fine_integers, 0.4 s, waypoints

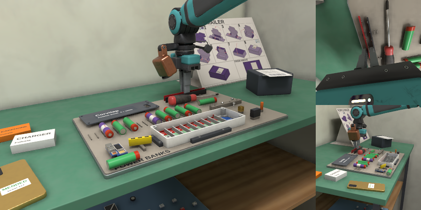R 683 -61 887, 0 0 -100, -100 4 0, 9. Camera 25 431 1106, 82 -47 -32, -51 -86 -5
68261,-6112,88681,-21720,22664,27,948

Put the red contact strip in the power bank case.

68244,-6089,88706,-21716,22661,24,47
